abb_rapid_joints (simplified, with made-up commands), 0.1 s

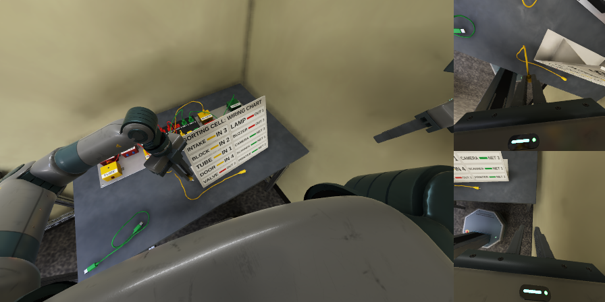R joints 106 127 -82 135 -83 97 4, 227 -583 1147, 25 2 -97, 8 -100 0, 28. L joints 59 28 -70 131 -100 99 142, 372 45 994, -18 -19 -97, 71 -70 1, 13. Torso joints 815. Base. Head -19 58. Camera 118 -25 1525, 49 -17 -85, -33 -95 0
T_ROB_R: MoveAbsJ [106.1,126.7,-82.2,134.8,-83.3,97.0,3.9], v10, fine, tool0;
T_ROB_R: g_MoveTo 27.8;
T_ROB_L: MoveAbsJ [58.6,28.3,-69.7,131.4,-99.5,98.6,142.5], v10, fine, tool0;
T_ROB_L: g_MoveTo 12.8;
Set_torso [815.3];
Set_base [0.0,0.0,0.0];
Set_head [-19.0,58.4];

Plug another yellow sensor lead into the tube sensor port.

T_ROB_R: MoveAbsJ [106.1,126.6,-82.1,134.8,-83.3,97.1,3.9], v10, fine, tool0;
T_ROB_L: MoveAbsJ [64.6,33.4,-74.7,132.3,-100.0,99.7,132.2], v300, fine, tool0;
T_ROB_L: g_MoveTo 0.0;
